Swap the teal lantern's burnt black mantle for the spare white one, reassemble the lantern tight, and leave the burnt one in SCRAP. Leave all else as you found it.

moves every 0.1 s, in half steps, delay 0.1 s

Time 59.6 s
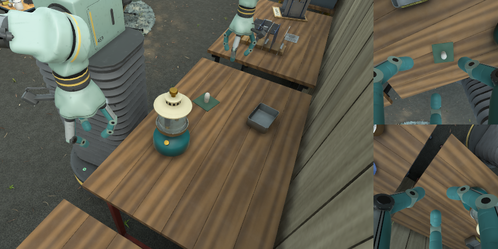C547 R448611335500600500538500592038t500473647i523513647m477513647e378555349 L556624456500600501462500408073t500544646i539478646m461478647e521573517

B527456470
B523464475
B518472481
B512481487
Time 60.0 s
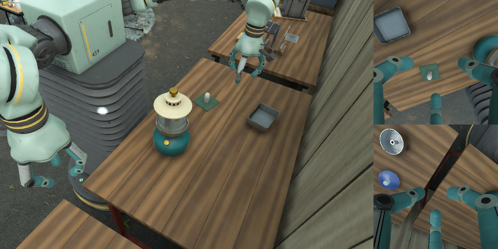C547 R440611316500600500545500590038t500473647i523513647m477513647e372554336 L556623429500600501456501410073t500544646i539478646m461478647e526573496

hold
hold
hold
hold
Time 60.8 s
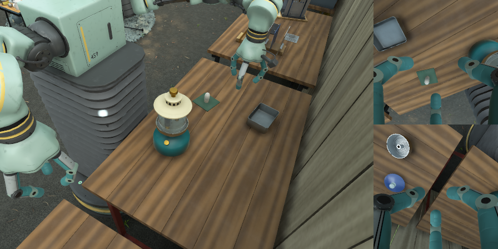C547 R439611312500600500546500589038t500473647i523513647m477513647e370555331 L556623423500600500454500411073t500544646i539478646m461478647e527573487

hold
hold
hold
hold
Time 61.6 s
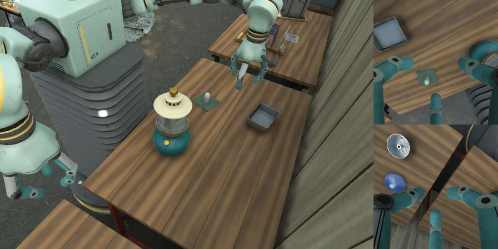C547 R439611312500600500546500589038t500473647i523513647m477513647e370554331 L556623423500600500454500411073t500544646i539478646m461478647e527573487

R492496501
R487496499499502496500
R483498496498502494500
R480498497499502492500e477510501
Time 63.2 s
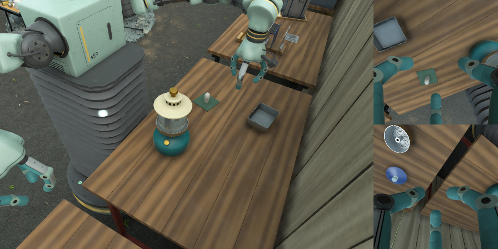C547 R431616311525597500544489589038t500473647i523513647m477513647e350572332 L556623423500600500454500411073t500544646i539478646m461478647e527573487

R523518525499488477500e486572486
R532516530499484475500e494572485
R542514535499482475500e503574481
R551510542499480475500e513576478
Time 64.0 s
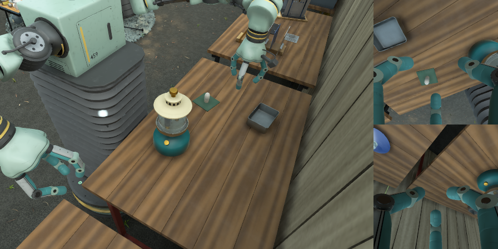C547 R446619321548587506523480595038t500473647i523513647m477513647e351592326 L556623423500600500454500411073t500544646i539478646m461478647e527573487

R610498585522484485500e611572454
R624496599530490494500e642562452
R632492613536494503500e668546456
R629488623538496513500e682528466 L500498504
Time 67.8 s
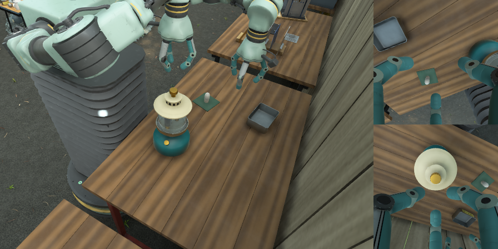C547 R496604409500600500560500580038t500473647i523513647m477513647e455562354 L556623424500600500454500411073t500544646i539478646m461478647e527572487

R497566499
R499572498
R497574499
R498574501
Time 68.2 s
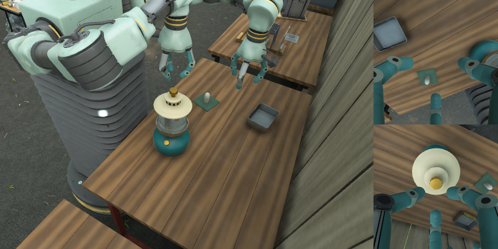C547 R496613409500600500560500580038t500473647i523513647m477513647e456568353 L556623423500600500454500411073t500544646i539478646m461478647e527572487

R498570501
R498562501
R498554501
R496536501
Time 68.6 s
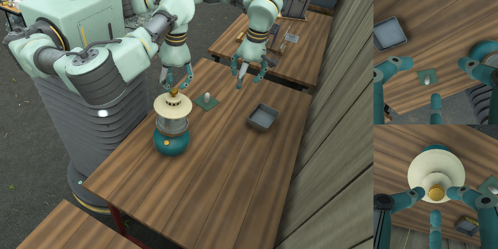C547 R496625409500600500560500580038t500473647i523513647m477513647e458577351 L556623423500600500454500411073t500544646i539478646m461478647e527572487

R496520501
hold
hold
hold
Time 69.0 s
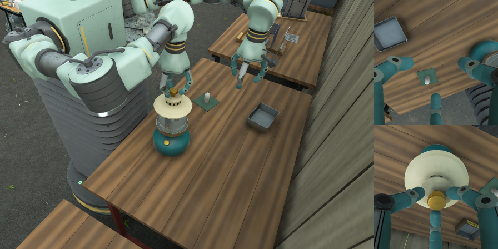C547 R496628409500600500560500580038t500473647i523513647m477513647e459579350 L556623423500600500454500411073t500544646i539478646m461478647e527572487

hold
Rt500506500i495497500m505497500
hold
Rt500506500i495497500m505497500
Rt500506500i495497500m505497500
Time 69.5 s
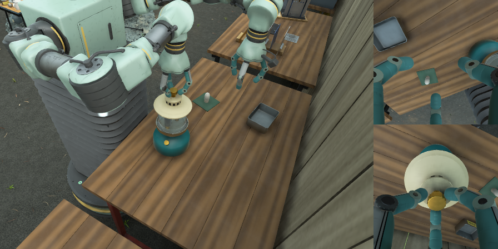C547 R496628409500600500560500580028t500479647i519511647m481511647e459579350 L556623424500600500454500411073t500544646i539478646m461478647e527572487

Rt500506500i495497500m501499500
Ri499499499
Rt500506497i493496496m508495496
Rt500509495i488493493m514492493
R498498501500494500500t500509495i487492494m515492493
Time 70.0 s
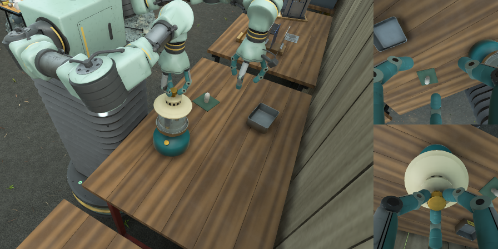C547 R496628409500600500560500580023t500483647i517510647m482510647e459579350 L556623423500600500454500411073t500544646i539478646m461478647e527572487

R499496503500480500500i487493494
R499496503500462500500m513493494
R499496503500446500500
R499496503500428500500t500510495m514493493
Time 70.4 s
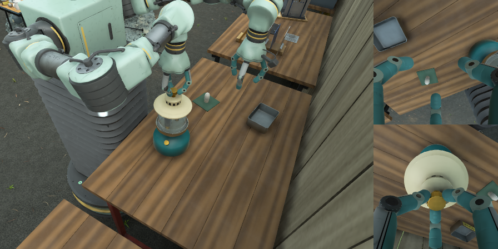C547 R496629409500600500551500586022t500483647i517510647m482509647e459579350 L556623423500600500454500411073t500544646i539478646m461478647e527572487

R499496503500414500500
R499496503500398500500t500511495i487493493m515494493
R499496503500384500500i486492493m516494493
R497496503500370500500t500513494i484491492m518493492
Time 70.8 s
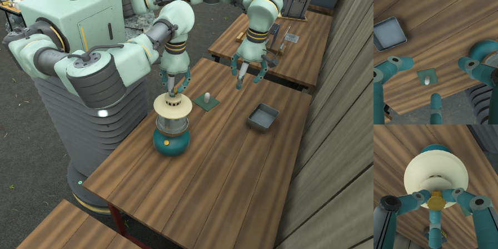C547 R496629409500600500503500600022t500482647i517509647m482509647e458575351 L556623423500600500454500411073t500544646i539478646m461478647e527572487

R497496503500360500500t500514493i483491491m518492491
R496496501499352498500
R496496501499348498500
R496496501499348498500
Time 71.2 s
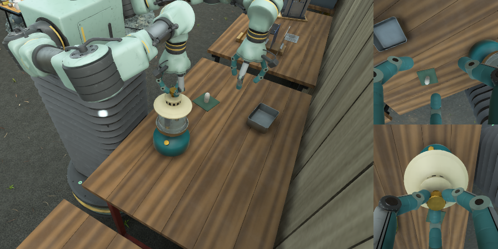C547 R496629409500600500443500582021t500483647i516509646m483509647e457572351 L556623423500600500454500411073t500544646i539478646m461478647e527572487

R494496502498346501500
R494496502498346501500
R494496502498346501500
R494496502500346500500
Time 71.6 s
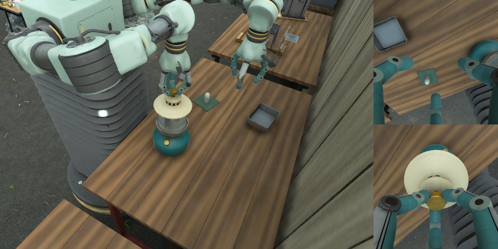C547 R497628409501600500400501508021t500483647i516509646m483509647e456568352 L556623424500600500454500411073t500544646i539478646m461478647e527572487

R494496500500346500500
R494496500500346500500
R494496500498346501500
R494496500498346501500
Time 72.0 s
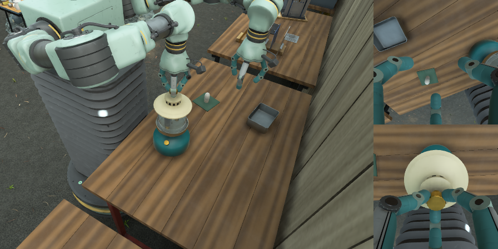C547 R497628409501600500424500435021t500482647i516509647m483509647e455565352 L556623424500600500454500411073t500544646i539478646m461478647e527572487

R496496500498346501500
R495496498500348500500m519493491
R495496498500348500500
R495496498500348500500
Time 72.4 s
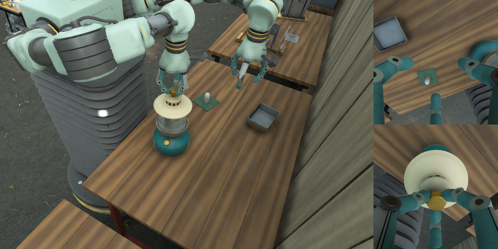C547 R496628409500600500491500400021t500483647i517509647m483509647e454563353 L556623424500600500454500411073t500544646i539478646m461478647e527572487

R495496498500346500500
R497496497500346500500
R497496497500346500500
R497496497500346500500
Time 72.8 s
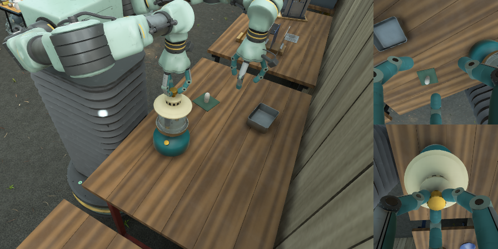C547 R496628409500600500557500418021t500483647i517509647m483509647e454561354 L556623424500600500454500411073t500544646i539478646m461478647e527572487

R497496499498346501500
R497496499498346501500
R499496498499346498500
R499496498500370500500
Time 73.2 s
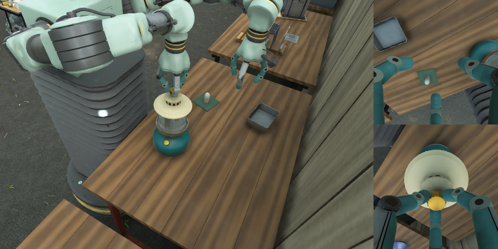C547 R496628409500600500598500482021t500483646i517509647m483510647e453560354 L556623424500600500454500411073t500544646i539478646m461478647e527572487

R499498498500412500500
hold
R498498501
R498496501500494500500
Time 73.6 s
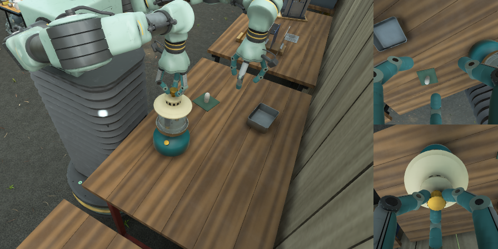C547 R496628409500600500596500529021t500483646i517509647m483510647e453559354 L556623424500600500454500411073t500544646i539478646m461478647e527572487

hold
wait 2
R498498501500502500500t500507497i491496496m509496496
R500498500500508500500t500501500i499500500m501500500
R500498500500524500500t500499500i501501500m499501500
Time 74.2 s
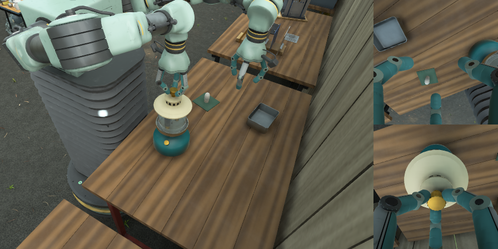C547 R496628409500600500596500529022t500482647i517509647m483510647e453559354 L556623423500600500454500411073t500544646i539478646m461478647e527572487

R500498500500546500500t500497500i502501500m498501500
R500498500500584500500t500497499i503502499m497502499
R498498501500618500500t500495499i504503499m496502499
R498498501500642500500i503502500m497502500
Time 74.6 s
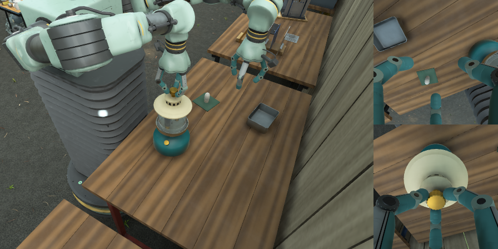C547 R496628409500600500599500512028t500479647i520510647m481511647e453559354 L556623424500600500454500411073t500544646i539478646m461478647e527572487

R496498501500654500500i501501500
R496498501499660498500
R498498501499662498500
R498496501499662498500
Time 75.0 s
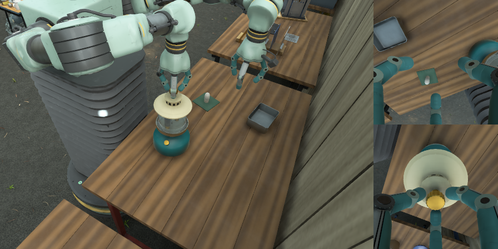C547 R496628409500600500581500441034t500475646i522512646m478513647e454560354 L556623424500600500454500411073t500544646i539478646m461478647e527572487

R497498499502662499500
R497498499502662499500
R497498499502662499500
R496498501500662500500e509522494
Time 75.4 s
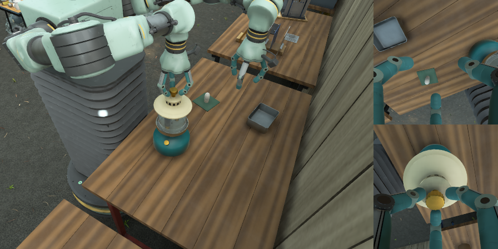C547 R496628409500600500512500401034t500475646i522512646m478513647e454562353 L556623424500600500454500411073t500544646i539478646m461478647e527572487

R496496501500662500500
R496498501500662500500
R498498501500662500500
R498498501500662500500
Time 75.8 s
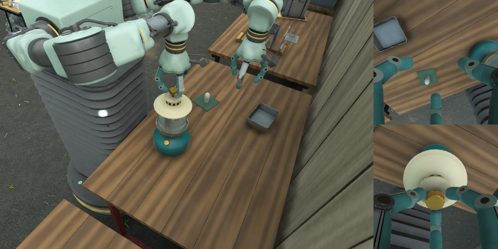C547 R496628409500600500435500424034t500475646i522512646m478513647e455565352 L556623423500600500454500411073t500544646i539478646m461478647e527572487

R498498501500662500500
R498498501500662500500
R496498501500662500500
R498498501500662500500
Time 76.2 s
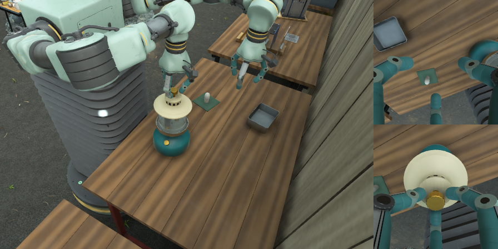C547 R496628409500600500400500497034t500475646i522512646m478513647e456567352 L556623423500600500454500411073t500544646i539478646m461478647e527572487

R496498501500664500500
R498498501500662500500
R498498501500662500500
R498498501500662500500
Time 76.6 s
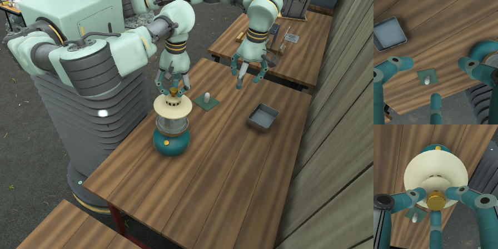C547 R496628409500600500430500572034t500475646i522512646m478513647e456570351 L556623424500600500454500411073t500544646i539478646m461478647e527572487

R496498501500662500500
R496496501500662500500e510534498
R496498501500662500500
R498498501500662500500
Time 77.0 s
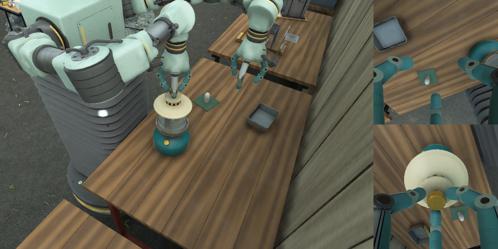C547 R496628409500600500505500600034t500475646i522512646m478513647e458574351 L556623424500600500454500411073t500544646i539478646m461478647e527572487

R498498501500656500500
R498498501500618500500
hold
hold
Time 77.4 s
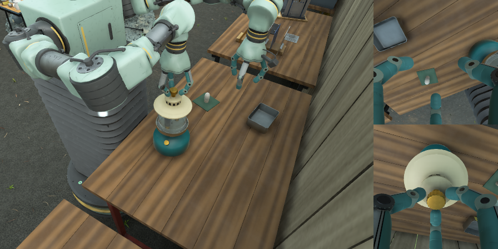C547 R496628409500600500575500566034t500475646i522512646m478513647e459579351 L556623424500600500454500411073t500544646i539478646m461478647e527572487

hold
hold
hold
R498498501499498498500t500503500i497499500m504498500
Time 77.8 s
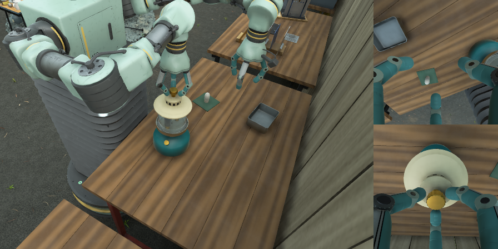C547 R496628409500600500583500555034t500475646i522512646m478513647e459580351 L556623423500600500454500411073t500544646i539478646m461478647e527572487

R498498501499494498500t500504500i496498500m504497500
R498498501500486500500t500504500i496498500m505497500
R496496500500474500500t500504500i496498500m505497500
R496496500500444500500t500504500i496498500m505497500
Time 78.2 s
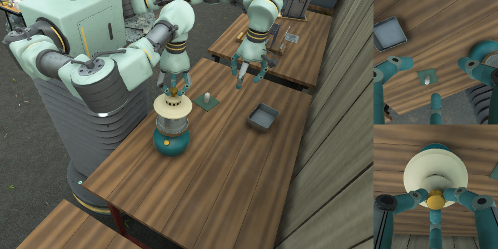C547 R497628409500600500581500558026t500479646i519511646m482510647e459580351 L556623423500600500454500411073t500544646i539478646m461478647e527572487

R496496500500410500500t500501500i499499499m502499499
R496498501500378500500t500504498i493495496m508496496
R498498501500358500500t500509496i487491493m515493492
R496498501500346500500t500512494i484489491m518492490
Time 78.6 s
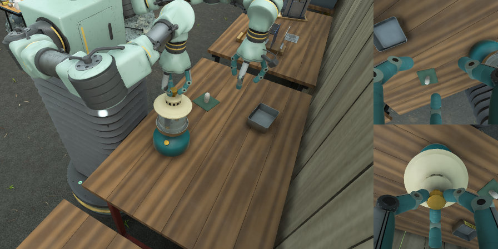C547 R497628409500600500540500592022t500481646i517511646m483508647e458576351 L556623424500600500454500411073t500544646i539478646m461478647e527572487

R496496501500340500500t500511495
R496496500500338500500
R496496500500338500500i486489492
R496496500500338500500
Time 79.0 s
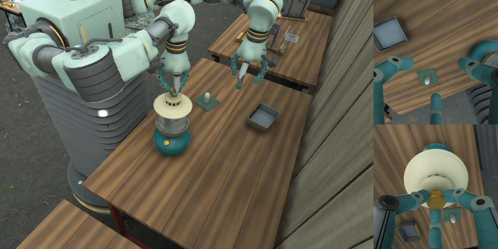C547 R497628409500600500461500592021t500482646i516511646m484508646e457572351 L556623424500600500454500411073t500544646i539478646m461478647e527572487

R496496500499338498500
R497496499499338498500
R497496499499338498500
R497496499500338500500
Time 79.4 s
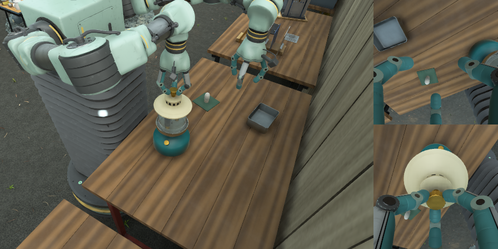C547 R496628409500600500410500543021t500481646i516510646m484508646e456569351 L556623424500600500454500411073t500544646i539478646m461478647e527572487

R497496499498338501500
R497496499500338500500m518494491
R497496499499338498500
R499496498499338498500
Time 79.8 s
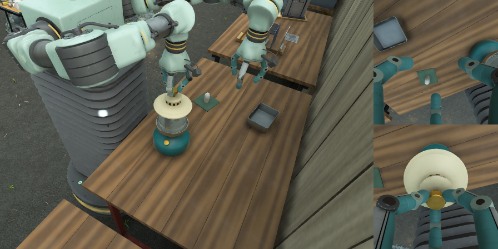C547 R496628409500600500407500463021t500481646i517510646m484508646e455566352 L556623424500600500454500411073t500544646i539478646m461478647e527572487

R499496498499336498500
R499496498500336500500
R499496498500336500500
R499496498500338500500
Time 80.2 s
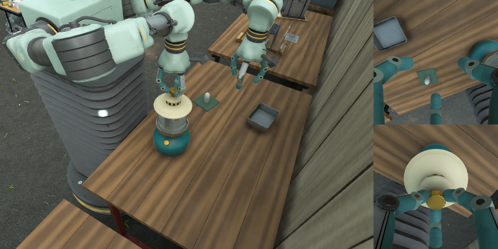C547 R496628409500600500475500403021t500481646i517510646m484509646e454563353 L556623424500600500454500411073t500544646i539478646m461478647e527572487

R499496498499338498500
R500496500499338498500
R500496500499338498500
R500496500500338500500
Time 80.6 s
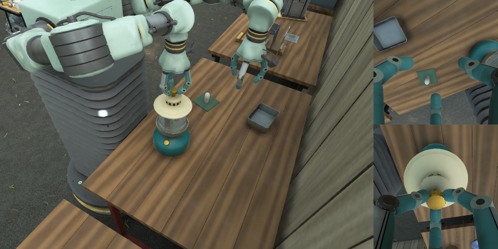C547 R496628409500600500545500411021t500481646i517510646m484508646e454561353 L556623423500600500454500411073t500544646i539478646m461478647e527572487

R500496500500338500500
R498496501500336500500
R498496501500344500500
R499496503500382500500
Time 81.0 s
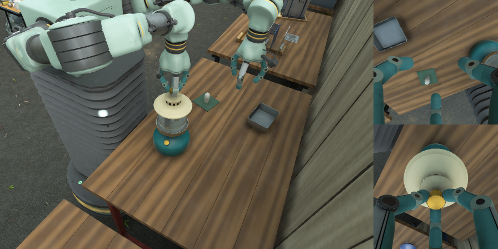C547 R496628409500600500596500473021t500481646i517510646m485509646e453560354 L556623423500600500454500411073t500544646i539478646m461478647e527572487

hold
Rt500509496i488491493m515496493
Ri487491493m516496492
R496496501499496498500t500511495i485490492m517494491
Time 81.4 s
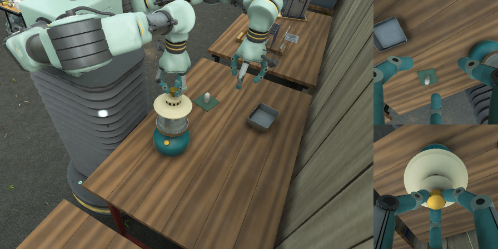C547 R496628409500600500599500513022t500481646i517509646m485509646e453559354 L556623423500600500454500411073t500544646i539478646m461478647e527572487

hold
hold
Rt500509496i487491493m515495493
Rt500505498i492494496m509498496
R498496501500502500500t500502499i497498499m503499499
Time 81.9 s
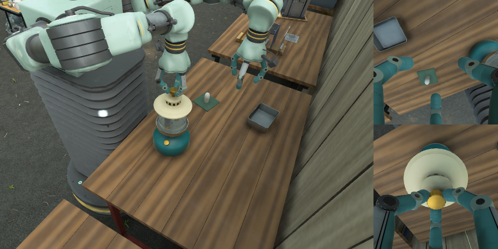C547 R496628409501600500599499514022t500481646i518510646m485509646e453559354 L556623423500600500454500411073t500544646i539478646m461478647e527572487

R497496503500508500500t500499500i501500500m499500500
R499498503500524500500t500498500i502501500m499501500
R497498503500546500500t500497500i502501500m498502500
R498498501500582500500t500497500i503502500m498502500
R496498501500616500500i502501500
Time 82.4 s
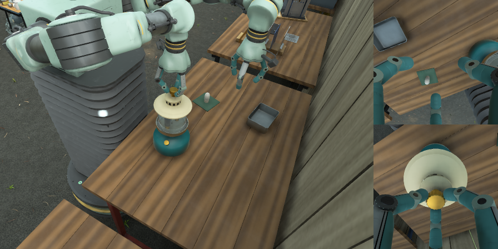C547 R496628409501600500600499501028t500478646i520511647m482511647e453559354 L556623424500600500454500411073t500544646i539478646m461478647e527572487

R497498499500640500500m497501500
R498498501500650500500t500499500
R498498501500654500500i500501500
R498498501502656499500t500499500
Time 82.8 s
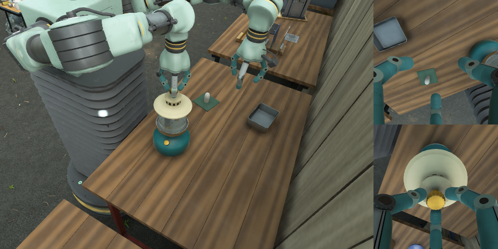C547 R496628409500600500579500438032t500476646i521512647m479512647e454560354 L556623424500600500454500411073t500544646i539478646m461478647e527572487

R496498501502658499500
R496498500502658499500
R496498500500658500500
R497498499500658500500
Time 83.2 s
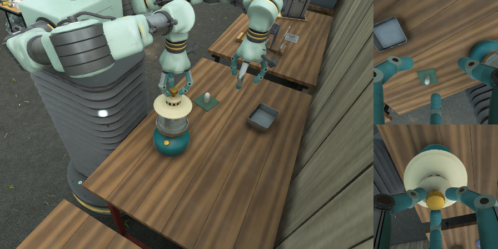C547 R496628409500600500510500401033t500475646i521513647m479512647e454562353 L556623424500600500454500411073t500544646i539478646m461478647e527572487

R498498501500658500500e509522496
R499498503500658500500
R498498501500658500500
R498498501500658500500
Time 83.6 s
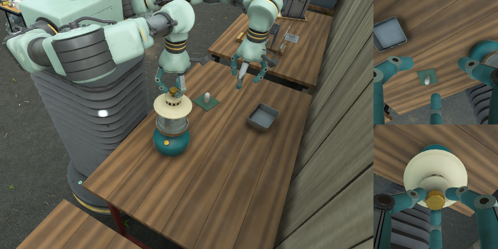C547 R496628409500600500435500424033t500475646i521513647m479512647e455565353 L556623423500600500454500411073t500544646i539478646m461478647e527572487

R496498501500658500500
R496498501500658500500
R496498501500658500500
R496498501500658500500
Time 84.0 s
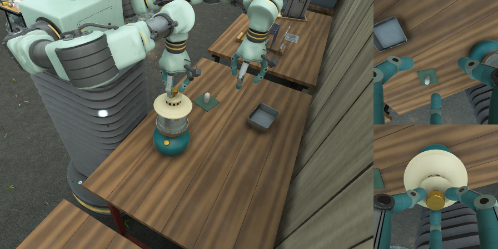C547 R496628409500600500401500484033t500475646i521513647m479512647e455566352 L556623423500600500454500411073t500544646i539478646m461478647e527572487

R498498501500658500500
R498496501500658500500
R498498501500658500500
R498498501500658500500
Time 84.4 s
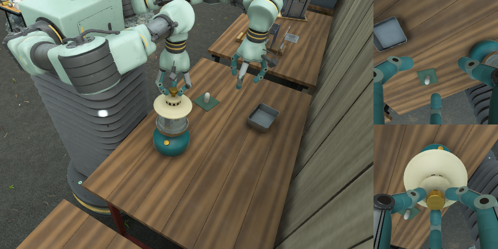C547 R496628409500600500420500560033t500475646i521513647m479512647e456569351 L556623424500600500454500411073t500544646i539478646m461478647e527572487

R498498501500656500500
R498498501500656500500
R496498501500656500500e509534494
R496498501500658500500
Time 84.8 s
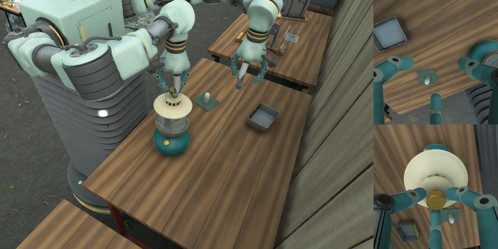C547 R496628409500600500498500600033t500475646i521513647m479512647e457573351 L556623424500600500454500411073t500544646i539478646m461478647e527572487

R496498501500658500500
R498498501500652500500
R498498501500614500500
hold
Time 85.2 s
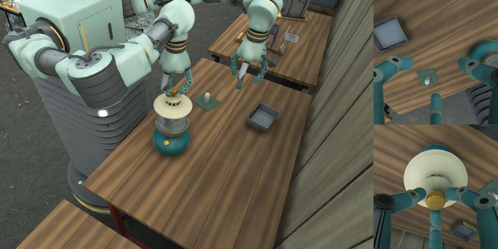C547 R496628409500600500570500572033t500475646i521513647m479512647e459578351 L556623423500600500454500411073t500544646i539478646m461478647e527572487

hold
hold
hold
hold
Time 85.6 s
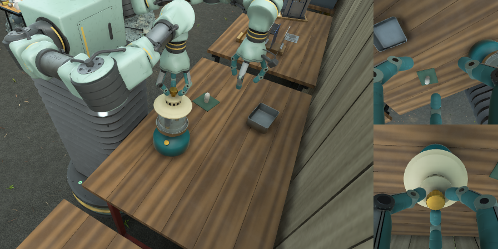C547 R496628409500600500583500556033t500475646i521513647m479512647e459579351 L556623423500600500454500411073t500544646i539478646m461478647e527572487

R497496499500498500500t500503501i496498500m504498500
R497496499500496500500t500504501i496497500m505497500
R497496499500488500500t500505500i496497500m505497500
R496498501499474498500t500506500i496497500m505497500
